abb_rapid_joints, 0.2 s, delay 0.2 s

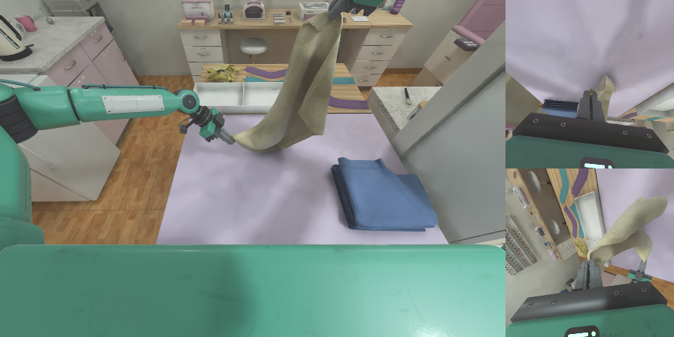R joints 120 47 -88 111 -98 79 -22, 613 -173 1361, 67 14 -73, -74 6 -67, 3. L joints 91 39 -110 96 117 -44 -53, 600 88 974, -2 -58 -82, 100 -6 3, 3. Torso joints 710. Base. Head 0 56. Camera 127 0 1489, 55 0 -83, 0 -100 0
T_ROB_R: MoveAbsJ [120.0,46.7,-88.0,111.3,-97.6,79.1,-22.0], vmax, fine, tool0;
T_ROB_R: g_MoveTo 3.0;
T_ROB_L: MoveAbsJ [91.0,39.5,-109.9,96.3,116.6,-43.9,-53.1], vmax, fine, tool0;
T_ROB_L: g_MoveTo 2.8;
Set_torso [710.3];
Set_base [0.0,0.0,0.0];
Set_head [0.0,56.2];

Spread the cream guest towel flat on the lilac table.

T_ROB_R: MoveAbsJ [118.1,50.5,-87.0,111.7,-92.7,78.3,-22.8], vmax, fine, tool0;
T_ROB_R: g_MoveTo 0.0;
T_ROB_L: MoveAbsJ [101.7,41.5,-116.6,102.4,109.4,-47.4,-40.3], vmax, fine, tool0;
T_ROB_L: g_MoveTo 0.2;
